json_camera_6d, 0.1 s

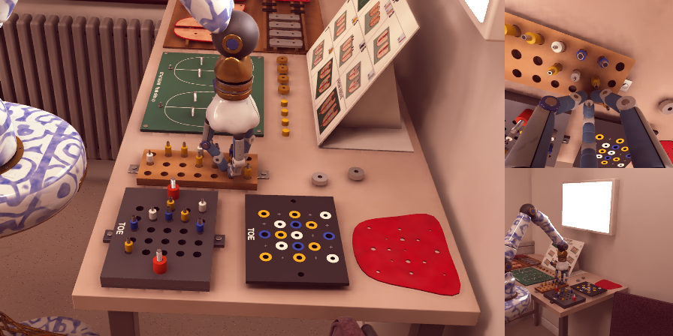R -38 -4 1141, -5 81 59, 97 17 -15, 8, tips 0 -12 146, 11 6 146, -10 6 146. Base. Camera 702, 4 -81 -58
{"arm": {"position": [-0.038, -0.004, 1.141], "rotation": [0.219, -0.564, 0.796, 0.974, 0.166, -0.151], "gripper": 0.008, "thumb": [0.000, -0.012, 0.146], "index": [0.011, 0.006, 0.146], "middle": [-0.010, 0.006, 0.146]}, "base": [0.000, 0.000, 0.000]}

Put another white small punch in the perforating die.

{"arm": {"position": [-0.039, -0.026, 1.116], "rotation": [0.215, -0.565, 0.797, 0.975, 0.163, -0.148], "gripper": 0.000, "thumb": [0.000, -0.004, 0.142], "index": [0.000, 0.000, 0.140], "middle": [0.000, 0.000, 0.140]}, "base": [0.000, 0.000, 0.000]}
